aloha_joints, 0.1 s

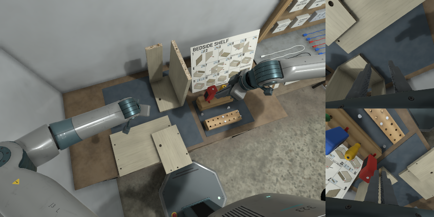R joints 79 52 -93 129 67 -70 41, 520 -175 1110, 22 24 -95, -63 78 4, 6. L joints 89 45 -117 116 58 -54 59, 596 200 1034, 31 -14 -94, 42 91 0, 45. Torso joints 928. Base. Camera 292 183 1810, 33 -11 -94, -31 -95 0
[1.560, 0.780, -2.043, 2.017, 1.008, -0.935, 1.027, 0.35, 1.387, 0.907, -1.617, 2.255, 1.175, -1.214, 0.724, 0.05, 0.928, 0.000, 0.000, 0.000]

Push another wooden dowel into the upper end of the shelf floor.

[1.559, 0.781, -2.043, 2.018, 1.008, -0.934, 1.026, 0.35, 1.489, 0.833, -1.545, 2.180, 1.288, -1.285, 0.762, 0.00, 0.928, 0.000, 0.000, 0.000]
